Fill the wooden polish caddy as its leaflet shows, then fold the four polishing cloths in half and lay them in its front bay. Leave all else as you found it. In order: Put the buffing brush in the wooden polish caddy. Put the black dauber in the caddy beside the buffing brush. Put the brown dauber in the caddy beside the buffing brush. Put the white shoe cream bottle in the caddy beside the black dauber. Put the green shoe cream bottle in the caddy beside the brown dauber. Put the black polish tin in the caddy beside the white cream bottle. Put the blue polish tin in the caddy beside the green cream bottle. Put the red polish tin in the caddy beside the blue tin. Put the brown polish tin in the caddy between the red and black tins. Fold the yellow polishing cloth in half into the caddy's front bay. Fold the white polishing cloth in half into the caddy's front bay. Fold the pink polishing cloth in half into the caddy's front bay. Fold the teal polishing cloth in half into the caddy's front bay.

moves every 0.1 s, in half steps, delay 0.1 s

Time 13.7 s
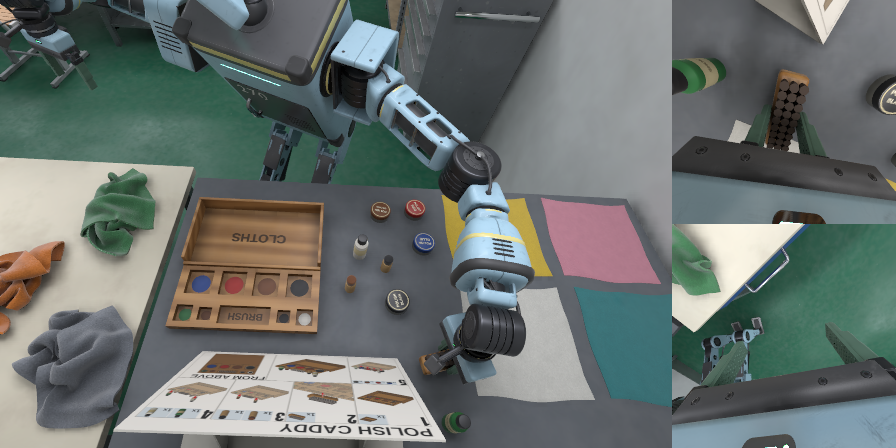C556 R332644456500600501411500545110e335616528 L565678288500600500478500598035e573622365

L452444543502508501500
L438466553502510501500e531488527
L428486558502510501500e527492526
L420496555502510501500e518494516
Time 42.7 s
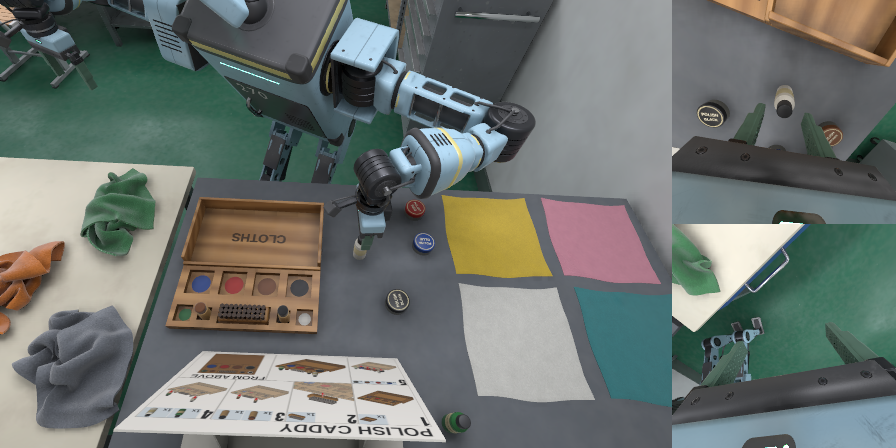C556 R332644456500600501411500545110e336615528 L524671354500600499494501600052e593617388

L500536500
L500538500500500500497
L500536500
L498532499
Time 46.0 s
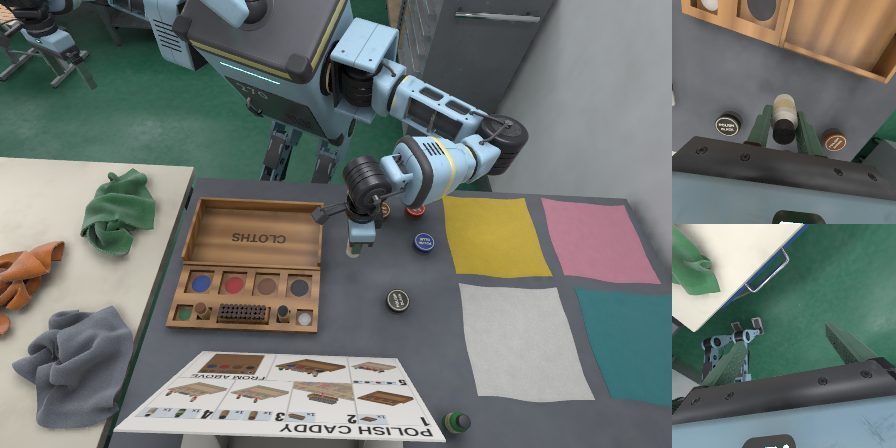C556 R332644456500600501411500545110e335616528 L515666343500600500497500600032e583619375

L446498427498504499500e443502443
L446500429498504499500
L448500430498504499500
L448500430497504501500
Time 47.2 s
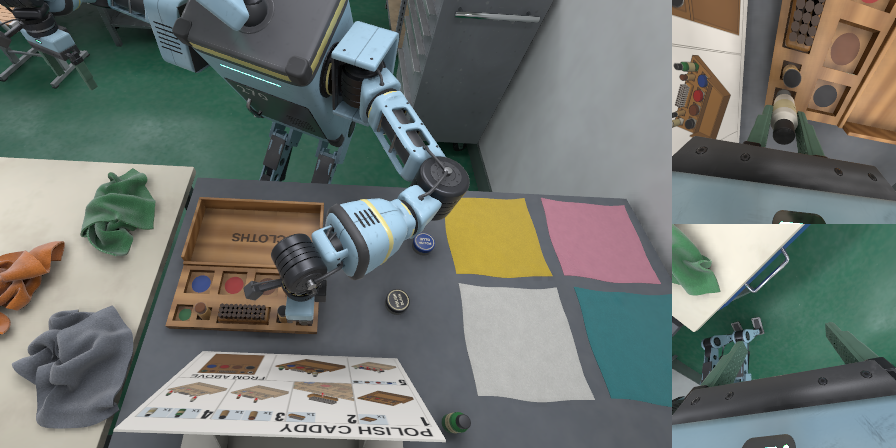C556 R332644456500600501411500545110e335616527 L490674311500600500503500600032e554624354

hold
L500502500
L500506500
L500510500
L500510500
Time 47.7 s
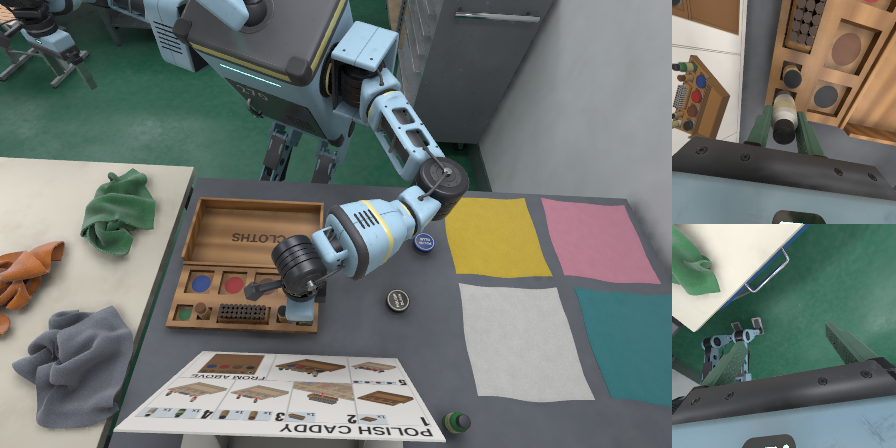C556 R332644456500600501411500545110e335616527 L490675311500600500503500600032e554624354

L500510500
L500510500e502496501
L500510500
L501508498
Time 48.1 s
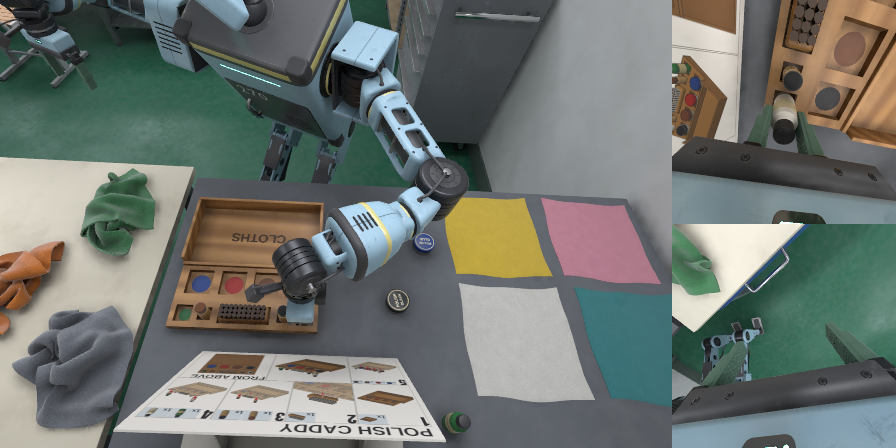C556 R332644456500600501411500545110e335616527 L490677311500600500503500600032e554624354

L500510500
L500512500
L500512500
L500510500
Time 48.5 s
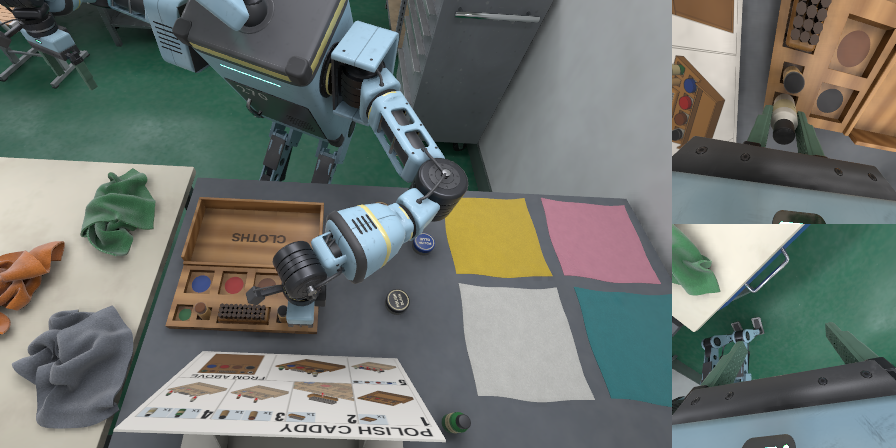C556 R332644456500600501411500545110e335616527 L490680311500600500503500600032e554625354

L500508500
hold
L500500500
hold
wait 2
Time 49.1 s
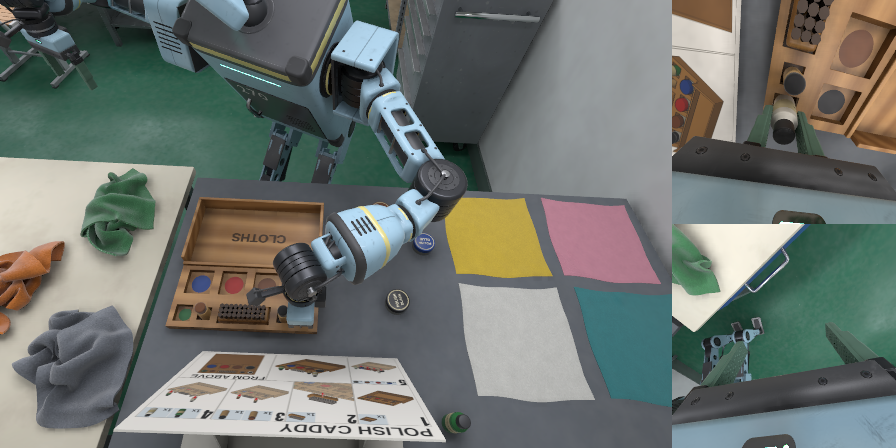C556 R332644456500600501411500545110e335616527 L490680311500600500503500600032e554626354

hold
hold
L500500500500500500518
hold
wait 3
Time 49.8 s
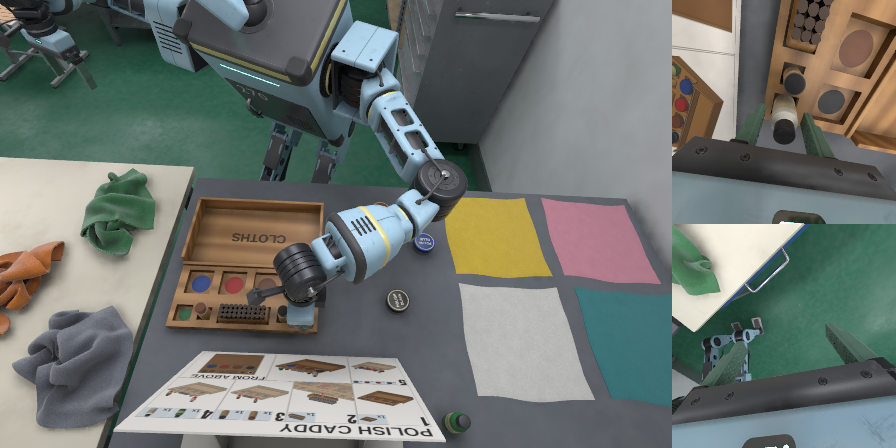C556 R332644456500600501411500545110e335616527 L490680311500600500503500600050e554626354

hold
L500488500
L500472500
L499446502
L504428501497500501500
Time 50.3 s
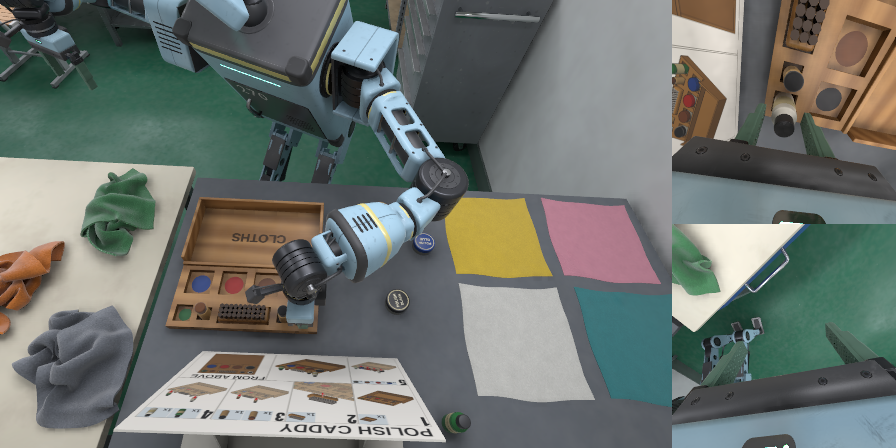C556 R332644456500600501411500545110e335616527 L490674311500600500503500600050e554623354

L522432497497490503500
L542446493496478505500
L558470490496470507500
L568488487495466509500
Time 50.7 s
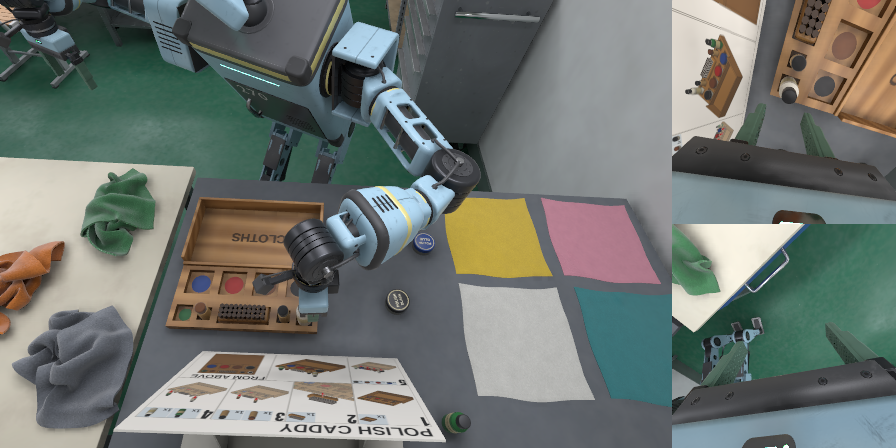C556 R332644456500600500411500545110e335616527 L499662309497600497489503599050e561620357

L570498488495466509500
L567498489495466509500
L567498489495466509500e549492536
L568498487494466506500
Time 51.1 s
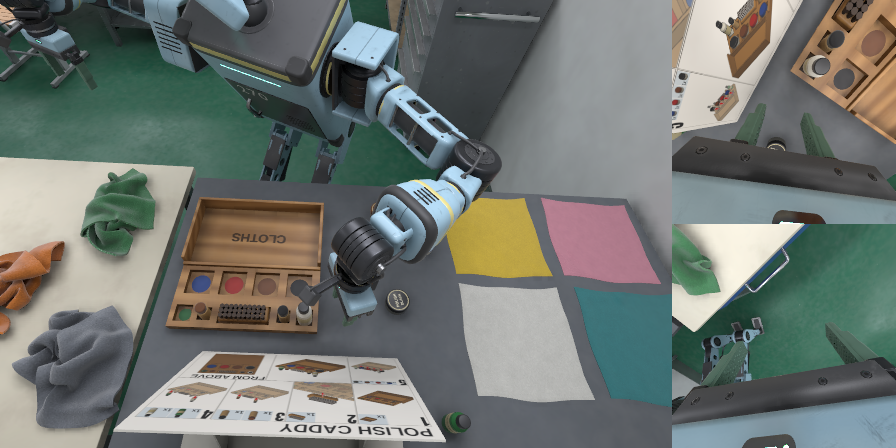C556 R332644456500600501411500545110e335616527 L514662307491599491463505593050e573620365

L568496487494466506500
L567498489495466509500
L570498488495466509500
L570498488493466508500
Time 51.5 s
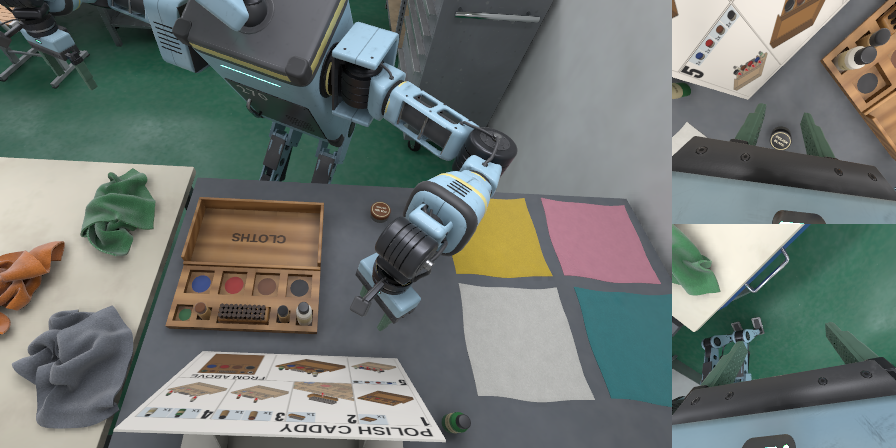C556 R332644456500600500411500545110e335616527 L528661304489598484440506580050e581619373

L570498488493466508500
L570496488495466509500
L570496488495466509500
L568498487494466506500
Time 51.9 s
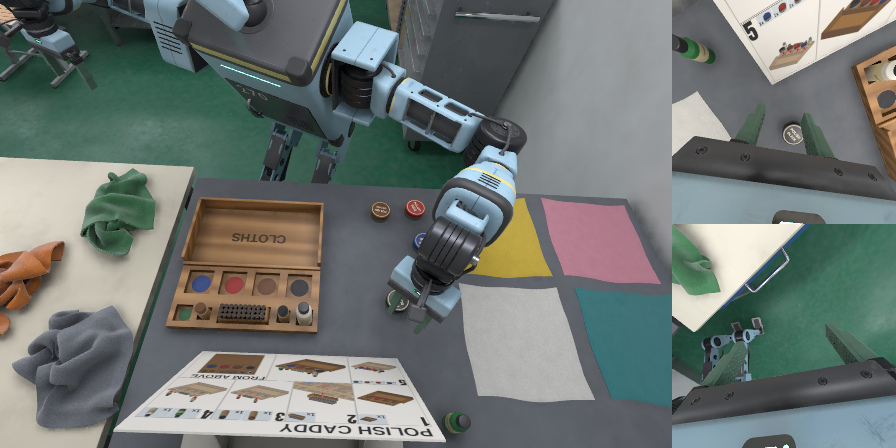C556 R332644456500600500411500545110e335616527 L544661301487596477421504561050e588619381

L565500484494466506500
L560500478493466508500
L555502468491466508500
L549506462492466506503
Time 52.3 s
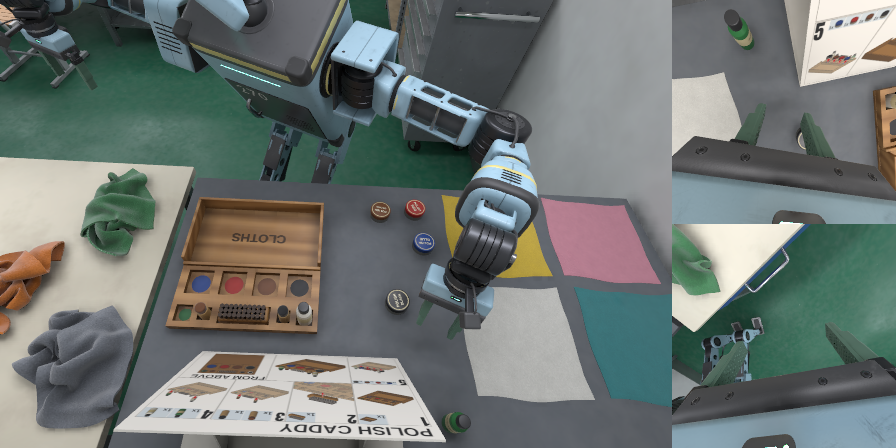C556 R332644456500600500411500545110e335616527 L557661296489594469407502538050e591618385

L538510449490466505500
L527514437488466504500
L517518425486466504500
L508520414487466502503e462504451
